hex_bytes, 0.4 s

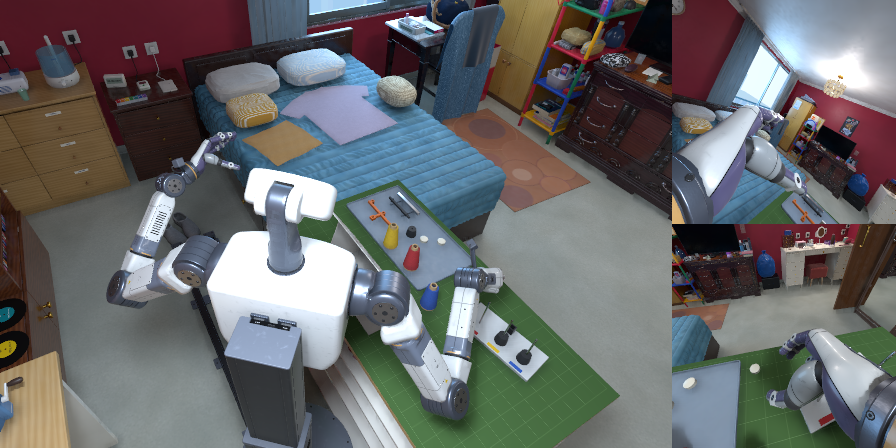R 509 1102 873, 0 78 62, 100 0 1, 61, tips 15 9 124, 24 84 126, 6 85 126, -10 40 66, -22 39 59. L -296 812 1119, 95 16 28, 19 42 -89, 96, tips 15 12 123, 21 -106 124, 4 -106 125, -13 -107 122, -28 -104 102. Base. Camera 1276, 2 71 70, 100 -3 0

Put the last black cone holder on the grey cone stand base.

A8D628B93A508045465D9800800800800800800800800800800800800800800800800800800800800800000800800800800800800800800800800800800800800800800800800
